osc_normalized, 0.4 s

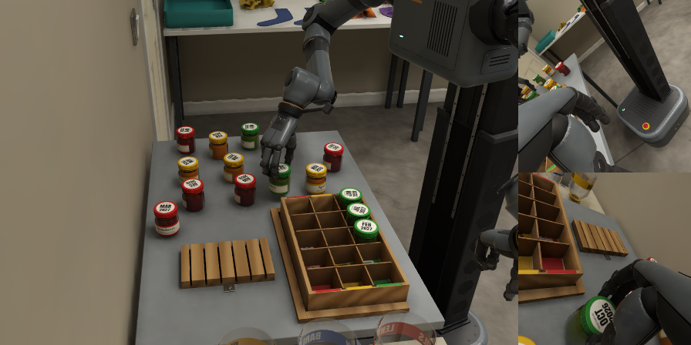R 428 -120 95, 0 0 -100, 89 47 0, 47, tips 17 15 124, 26 79 125, 6 78 125, -13 40 62. L 262 440 128, 0 0 -100, 30 95 0, 60, tips 16 -8 124, 27 -85 125, 6 -85 125, -13 -40 67. Camera 956 889 793, -36 -77 -53, -91 42 0

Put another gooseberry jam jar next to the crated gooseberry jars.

[-0.058, 0.389, 0.326, 0.000, 0.000, 0.000, 0.33, -0.006, -0.001, 0.001, 0.000, 0.000, 0.000, 0.000, 0.000, 0.000, 0.000, 0.003, -0.017, 0.000, 0.000, 0.000, 0.000, 0.000, 0.000, -0.25, 0.000, 0.000, 0.000, 0.000, 0.000, 0.000, 0.000, 0.000, 0.000, 0.000, 0.000, 0.000]
